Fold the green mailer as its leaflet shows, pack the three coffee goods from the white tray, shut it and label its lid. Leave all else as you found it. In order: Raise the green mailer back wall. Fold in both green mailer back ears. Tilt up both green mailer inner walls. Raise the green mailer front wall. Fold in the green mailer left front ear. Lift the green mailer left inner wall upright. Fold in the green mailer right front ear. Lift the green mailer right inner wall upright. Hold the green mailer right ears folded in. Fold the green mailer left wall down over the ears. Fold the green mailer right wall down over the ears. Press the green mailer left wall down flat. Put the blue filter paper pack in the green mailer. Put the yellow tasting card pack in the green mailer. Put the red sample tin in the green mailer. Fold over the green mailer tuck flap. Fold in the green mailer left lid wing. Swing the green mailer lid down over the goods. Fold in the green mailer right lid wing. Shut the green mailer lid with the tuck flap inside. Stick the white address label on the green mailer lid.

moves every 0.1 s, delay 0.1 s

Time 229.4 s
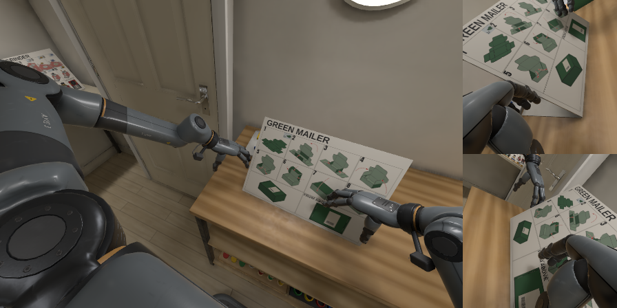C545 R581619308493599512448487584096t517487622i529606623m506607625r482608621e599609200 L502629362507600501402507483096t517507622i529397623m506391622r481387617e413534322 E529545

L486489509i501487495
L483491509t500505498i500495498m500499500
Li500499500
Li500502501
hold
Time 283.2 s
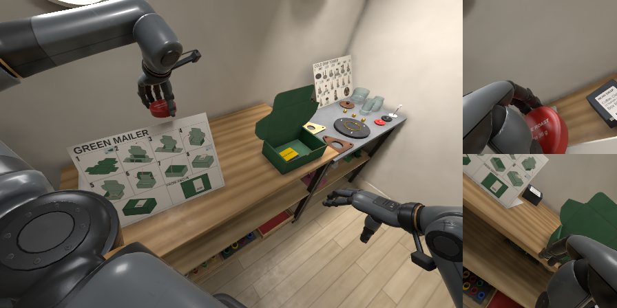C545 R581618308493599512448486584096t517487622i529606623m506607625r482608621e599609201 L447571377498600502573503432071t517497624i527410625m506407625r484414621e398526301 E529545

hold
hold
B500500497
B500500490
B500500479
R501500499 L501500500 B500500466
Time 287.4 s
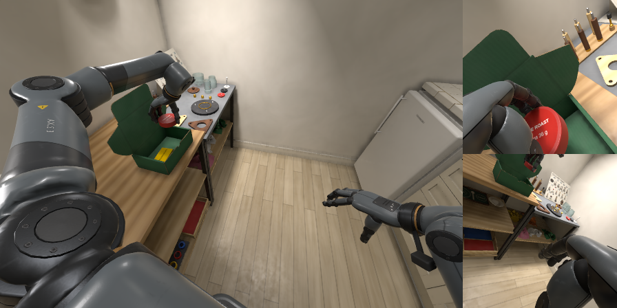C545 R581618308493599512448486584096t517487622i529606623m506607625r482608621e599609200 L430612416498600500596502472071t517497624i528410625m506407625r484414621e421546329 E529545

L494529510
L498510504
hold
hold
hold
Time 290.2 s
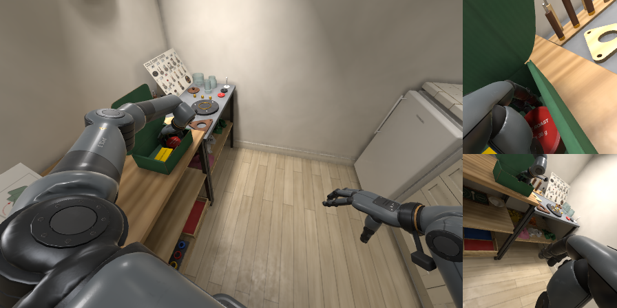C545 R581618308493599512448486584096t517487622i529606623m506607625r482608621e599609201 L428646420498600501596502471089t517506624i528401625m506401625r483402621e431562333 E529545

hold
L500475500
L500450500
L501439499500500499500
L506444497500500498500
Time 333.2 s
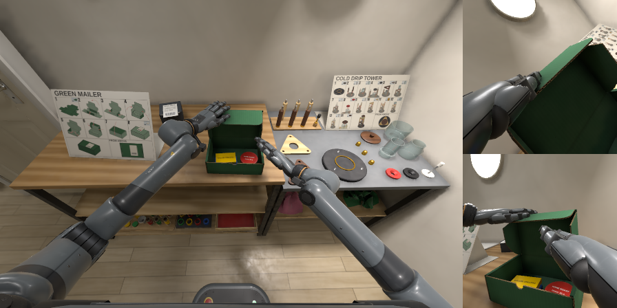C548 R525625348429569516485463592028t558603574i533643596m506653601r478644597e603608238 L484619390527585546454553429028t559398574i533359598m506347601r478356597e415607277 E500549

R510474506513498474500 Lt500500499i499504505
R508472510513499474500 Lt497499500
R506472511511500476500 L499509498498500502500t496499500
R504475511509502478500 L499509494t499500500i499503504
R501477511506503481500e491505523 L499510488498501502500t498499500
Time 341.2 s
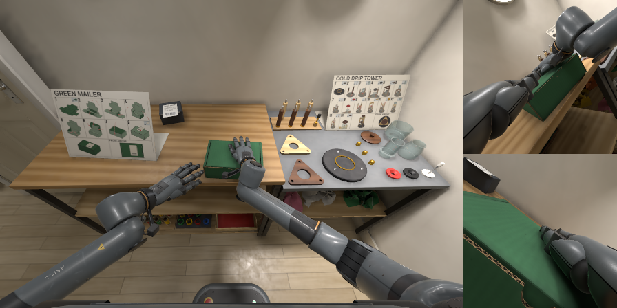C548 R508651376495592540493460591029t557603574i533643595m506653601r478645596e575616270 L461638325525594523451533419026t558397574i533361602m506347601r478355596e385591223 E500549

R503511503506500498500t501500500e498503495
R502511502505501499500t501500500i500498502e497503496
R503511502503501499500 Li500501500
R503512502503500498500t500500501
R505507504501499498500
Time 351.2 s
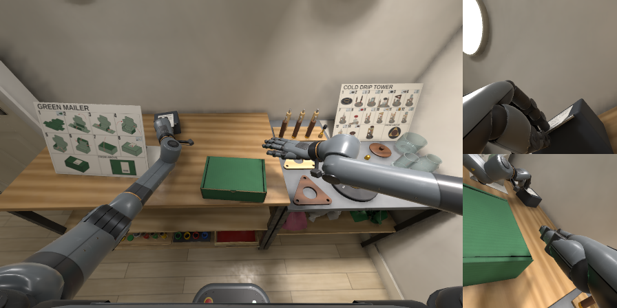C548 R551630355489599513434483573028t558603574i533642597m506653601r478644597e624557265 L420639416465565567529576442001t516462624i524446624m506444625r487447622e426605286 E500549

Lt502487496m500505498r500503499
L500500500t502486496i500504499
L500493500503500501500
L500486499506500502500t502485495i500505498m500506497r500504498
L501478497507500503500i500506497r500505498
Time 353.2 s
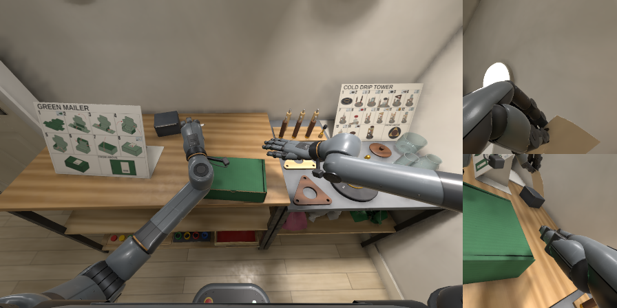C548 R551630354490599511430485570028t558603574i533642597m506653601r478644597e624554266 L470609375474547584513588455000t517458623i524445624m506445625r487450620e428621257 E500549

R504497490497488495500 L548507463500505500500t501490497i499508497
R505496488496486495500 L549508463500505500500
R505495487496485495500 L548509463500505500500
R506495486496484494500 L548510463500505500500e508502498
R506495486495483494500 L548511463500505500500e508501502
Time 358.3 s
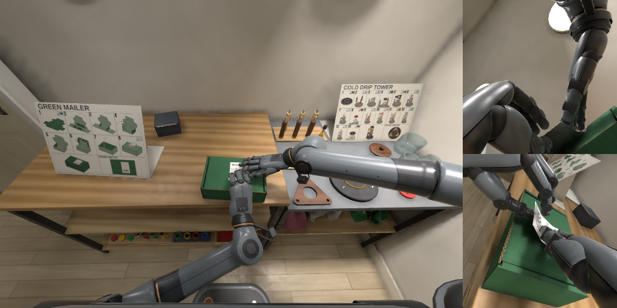C548 R535642347499600502407499537029t558603574i533643597m506655599r478644597e616561280 L508630336486546588501589454011t516469624i525442624m506440625r486442621e434624244 E500549

Rm500491510 Lt501500499
Rm500490511 L500499499t501501499i500496500m500497500r500496500
L500499494
Rm500489511r500499500 L500499489t500501500i500497500m500497500r500497500
Rm500489511 L500498485
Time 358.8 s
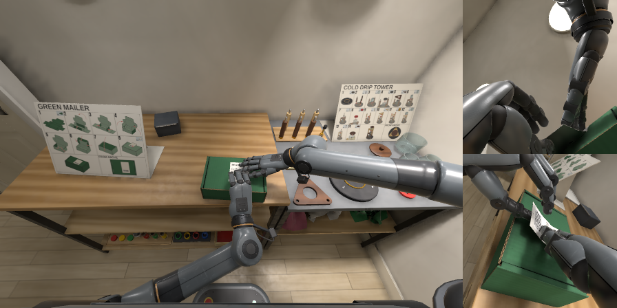C548 R534642346499600502407498537028t558603574i533642597m506654600r478644598e616561280 L508630334486546588501589454019t518473623i525437624m506437625r486437621e433624243 E500549

Ri500497502 L499498485t499499499
Rm500489512 L499499492t499498500
Ri500499500r500501500
Ri500499501m500488512
hold
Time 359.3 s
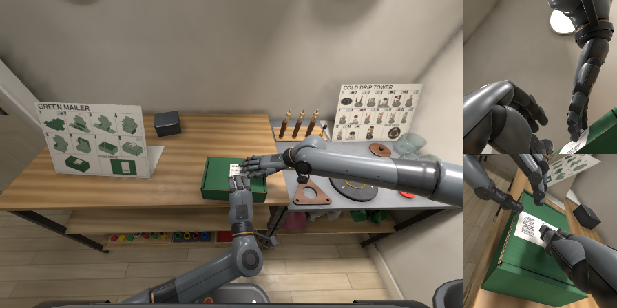C548 R535642347499600502407499537027t558603574i533640599m506654600r478644597e616561281 L508629330486546588501589454020t517471623i525435625m506435625r486435621e432624241 E500549

hold
hold
Ri500501500m500487513
L500501502
Ri500502499
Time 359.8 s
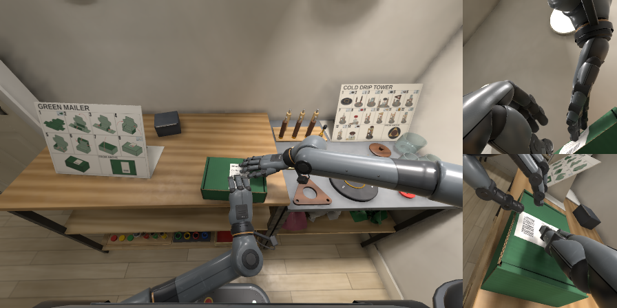C548 R535642347499600502407499537028t558603574i533641599m506654600r478644597e616561281 L508629330486546588501589454019t517471623i525435625m506435625r486435621e432624241 E500549

Ri500502498 L500501502
Ri500502498m500486513
Ri500502497
R503507500m500486514 L500500499t500501500i500499500m500499500r500499500
R503507502 L500499494
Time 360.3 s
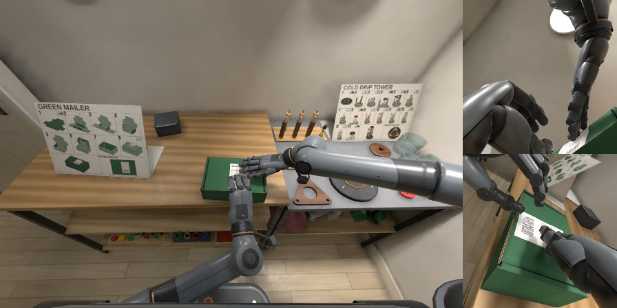C548 R535642347499600502407499537028t558603574i533643597m506654600r478644597e616561281 L508629330486546588501589454019t517471623i525435625m506435625r486435621e432624241 E500549

R504506504i500501498m500486514 L500498491t500502500i500498500m500498500r500498500
R503506505i500501498 L500497491t500502500
R504506506i500501498 L499498491t500502500i500498500m500498500r500498500
R504507507i500502497 L499498491500499500500
R504507506 L500498494t500501500
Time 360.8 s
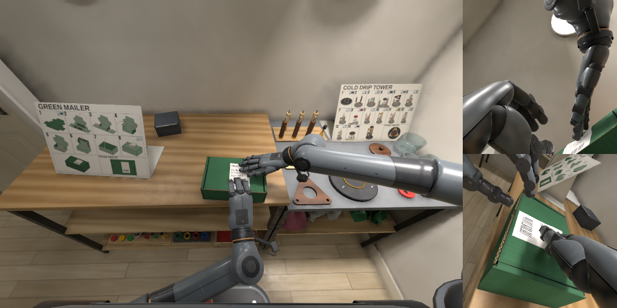C548 R535642349499600502407499536027t558603574i533640600m506652602r478644597e616562282 L507628325486546588501589454024t517474623i525433625m506433625r486433621e431624238 E500549

L501499498
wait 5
Rm500488511
hold
hold
R504502501 L480495503496499498500t500504500i500497500m500497500r500496500
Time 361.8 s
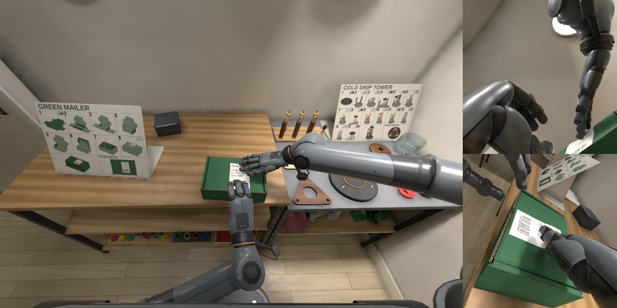C548 R535642349499600502407499536027t558603574i533640600m506652602r478644597e615562282 L507627323486545588501589454025t517474623i525432625m506432625r486432621e431624237 E500549

R504497500 L459488503492499497500t500502500i500498500m500498500r500498500
R502493499 L449484502490499496500t500506500i501494500m500494500r499494500
R501491498 L449484500491498496500t500502500i500498500m500498500r500499500
R502490495498500497500m500492507 L451484500491498497500t500507500i501494500m500493500r499494500
R502489490m500494505 L453484502491498497500t500502500i500499500m500499500r500499500e467481484
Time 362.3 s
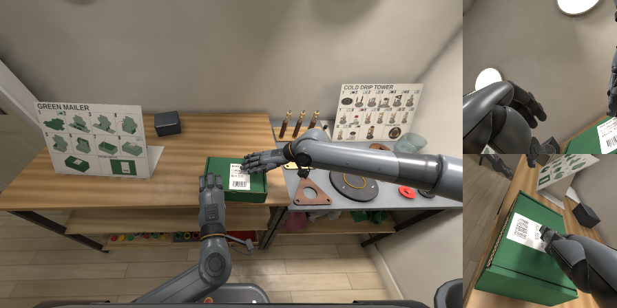C548 R535638348502600499407503537021t558603574i533640600m506642612r478644597e616559281 L483620323487561578508579440036t516479623i526427625m506427625r485427621e413617226 E500549

R499492476m500503498 L454485505490498497500t500507500i501494500m500494500r499493500e469480488
R497495462m500510492 L455487508490499498500t500501500i500499500m500499500r500498500
R497498452m500510491 L456487509489499498500t500506500i501493500m500493500r499493500
R497499453m500507493 L460487508490499498500t500510500i501490500m500490500r499490500
R498500470m500504496 L476492505494499500500i501490500
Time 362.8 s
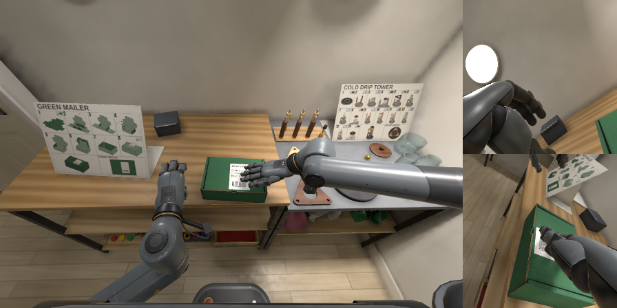C548 R534635328503600499407503537026t558603574i533640600m506650605r478644597e622555271 L459613327490575565513566426052t516487624i527419625m506418625r484418621e398606221 E500549

Rm500503497
R500501500m500501498
Rm500502497 L500501501500500500500
Rm500502497
Rm500502498
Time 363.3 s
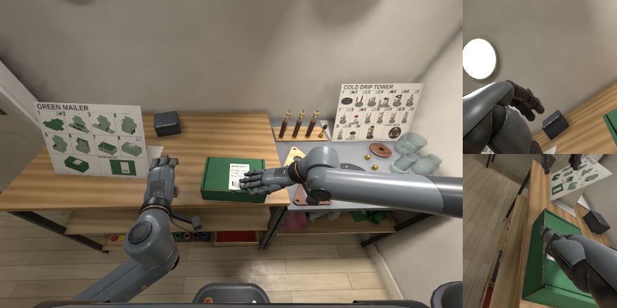C548 R534635325503600499407503537026t558603574i533640600m506652603r478644597e623554269 L457612327490577563512564424064t516494624i527413625m506413625r484412621e397604220 E500549

hold
Rm500502498
Rm500502497 L500500500
R500500501 L500499499
hold
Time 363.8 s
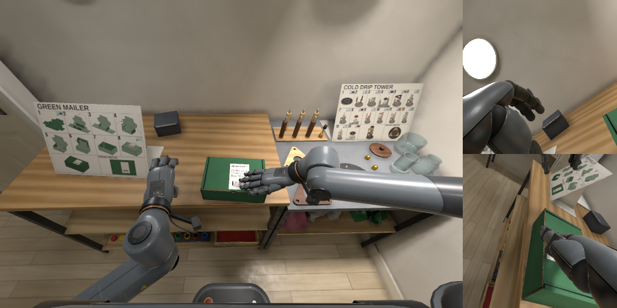C548 R534635325503600499407503537027t558603574i533640600m506653602r478644597e623554269 L457612327490577563512564424064t516494624i527413625m506413625r484412621e397604220 E500549

Rm500502498 L499500499
Rm500501498
Rm500502498 L500500500
R500502502
R500506504m500499500
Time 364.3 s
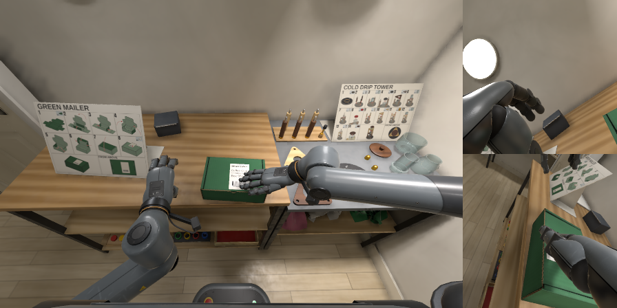C548 R534635326503600499407503537028t558603574i533641599m506654600r478644597e623555270 L456612327490577563512564424064t516494624i527413625m506413625r484412621e397604220 E500549

R500510505m500499501
R500513504
R500515503
R500517501
R501514504e497505505
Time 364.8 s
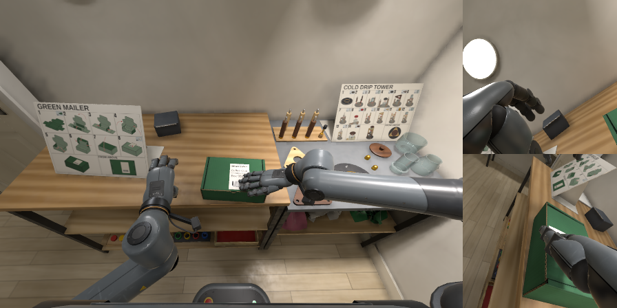C548 R534642328502600499407503537028t558603574i533641599m506655598r478645597e621559272 L456612327490577563512564424064t516494624i527413625m506413625r484412621e397604220 E500549

R502509509i500502497m500498502
R502507515m500496505r500499501
R502506517i500501498
R503505518i500501497m500495506
R504505517i500501497m500494507
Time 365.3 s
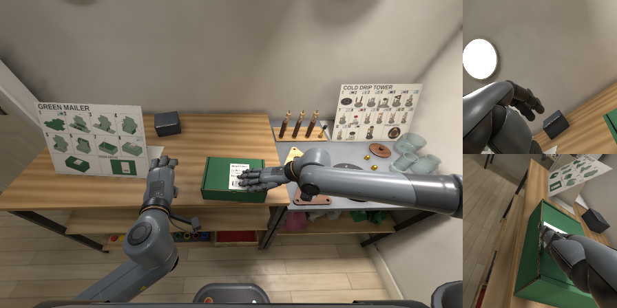C548 R534643335500600501406500535030t558603574i533642598m506657597r478646595e620560276 L456613327490577564512564425064t516494624i527413625m506413625r484412621e397604220 E500549

R504505517i500501497r500498502
R504505517i500501497m500493508
R504505517i500501496r500497503
R504505517m500493508
R504506514i500499498m500493509
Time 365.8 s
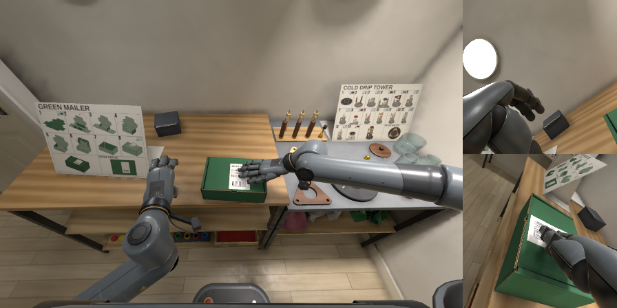C548 R534643343500600501406500535030t558603574i533643596m506656597r478645596e617561280 L456612327490576564512564425064t516494624i527413625m506413625r484412621e397604220 E500549

Ri500500501m500492509r500497503
Ri500499503m500491510
Ri500498503m500489512r500497504
R503506501497502496500i500500501r500497504
Ri500500501
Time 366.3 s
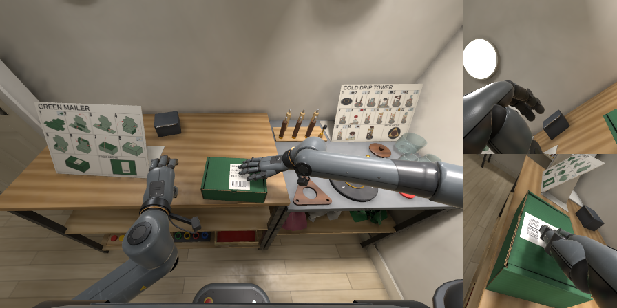C548 R534643345500600502406499535029t558603574i533642597m506655598r478644597e617561280 L457612327490576564512564425064t516494624i527413625m506413625r484412621e397604220 E500549

Ri500501499m500489512
R504502501m500488512r500498502 Lt501504500i500496500m500496500r500496500
R504495501m500488513
R503489500m500488512 Lt500505500i500496500m500495500r500496500
R502485499r500501499 Lt500505500i500495500m500495500r500495500
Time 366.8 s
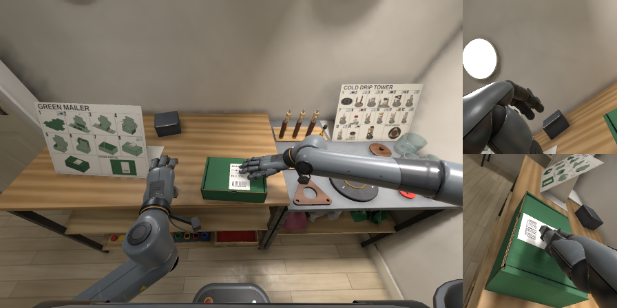C548 R535641345501600501407501536027t558603574i533643596m506650604r478642599e617560280 L456613327490577563512564424071t517497624i528409625m506410625r483409621e397604220 E500549

R506480496m500493506r500502498
R513474493500502499500m500502498
R522473487501504501500m500508492 Lt500505500i500496500m500495500r500496500
R531474481501506503500m500509491 Lr500496500
R538476476501508504500m500507493 Lt500505500i500495500m500495500r500495500
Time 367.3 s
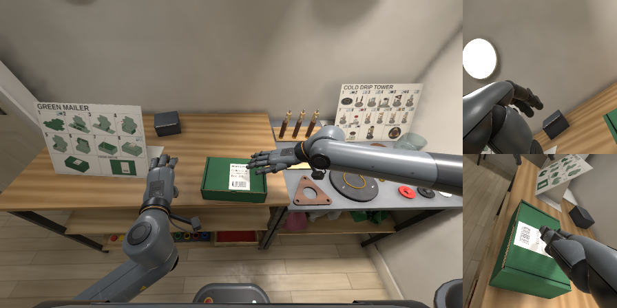C548 R544627339500600501409500542026t558603574i533643596m506649605r478644597e623548268 L456613327490577563512564424086t517505624i528402625m506402625r483402621e397604220 E500549

R543478473502509504500 Lt500505500i500495500m500495500r500495500
R546479472502510505500 Lt500505499i500495499m500495499r500495500
R547479471502511505500 Lt500505498i500495498m500493499r499494500
R535484477502509504500
R516492490 Lm500497500
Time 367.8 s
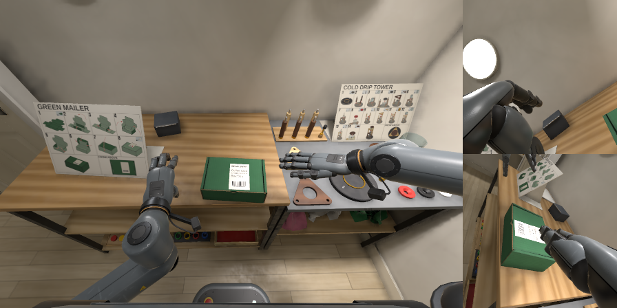C548 R566616325492599507419489557028t558603574i533643596m506653601r478644597e624526241 L456612327490577564512564424096t516511622i529398625m506394624r482394621e397604220 E500549

R504499499
R501501502
R501500501499500500500
hold
hold
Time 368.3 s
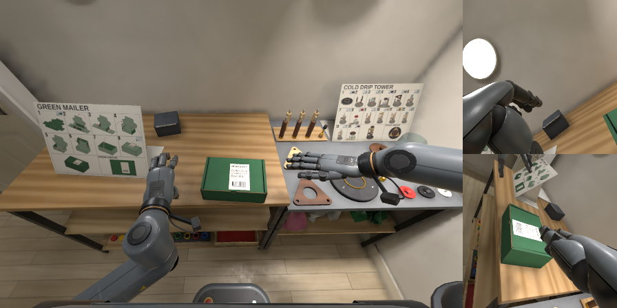C548 R567615324492599506419489558028t558603574i533643596m506653601r478644597e624525240 L456612327490577563512564424096t516513621i529398625m506393624r482393621e397604220 E500549

hold
hold
hold
hold
hold
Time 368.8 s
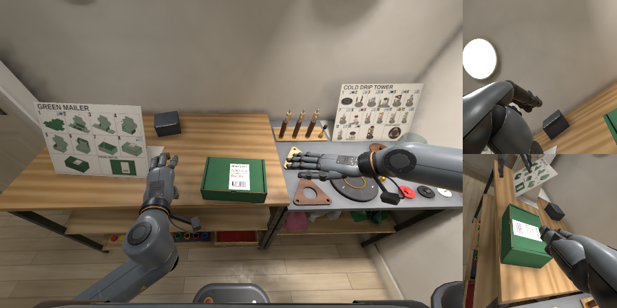C548 R568615325492599506419489558028t558603574i533643596m506653601r478644597e624525240 L456613327490577563512564424096t516513621i529398625m506393624r482393621e397604220 E500549

hold
hold
hold
hold
hold
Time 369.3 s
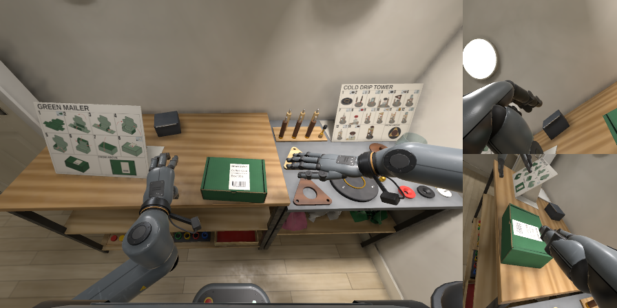C548 R568615325492599506419489558028t558603574i533643596m506653601r478644597e624525240 L456613327490577563512564424096t516513621i529398625m506393624r482393621e397604220 E500549

hold
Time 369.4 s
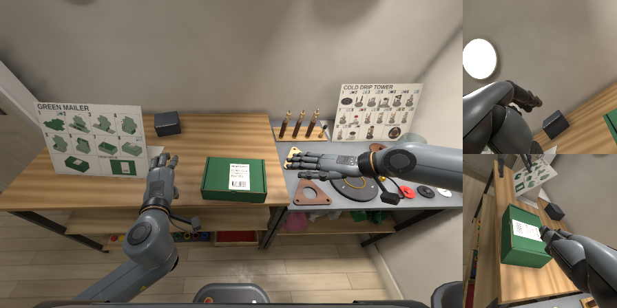C548 R568615325492599506419489558028t558603574i533643596m506653601r478644597e624525240 L456612327490577563512564424096t516513621i529398625m506393624r482393621e397604220 E500549

hold
hold
hold
hold
hold
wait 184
done
